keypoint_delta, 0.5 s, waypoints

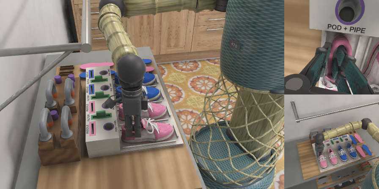R -32 642 605, 1 99 -13, 1 13 99, 15. Base. Camera 721, 0 63 78, 100 0 0

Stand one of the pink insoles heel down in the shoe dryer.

R497436553531496468492506536 B500500500
